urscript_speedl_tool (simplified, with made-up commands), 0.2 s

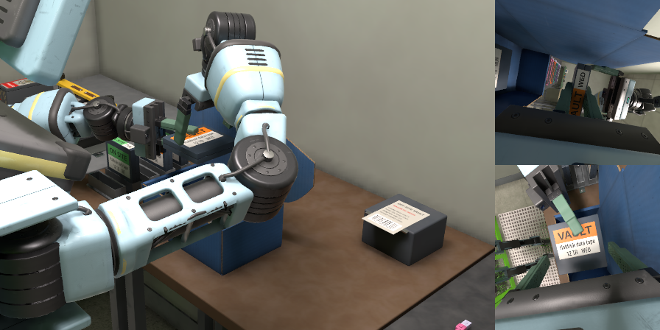R -71 496 1201, -23 94 25, 73 -1 69, 110. L -101 533 1242, 90 0 -45, 0 -100 0, 21. Base. Camera 733, 1 43 90, 100 -2 0

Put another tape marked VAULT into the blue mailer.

right: speedl(in_tool([0.004, 0.005, 0.091, 0.00, 0.00, 0.00]), a=5)
right: rq_move(0)
left: speedl(in_tool([0.000, 0.000, 0.000, 0.00, 0.00, 0.00]), a=5)
left: rq_move(255)
set_base([0.000, 0.000, 0.00])
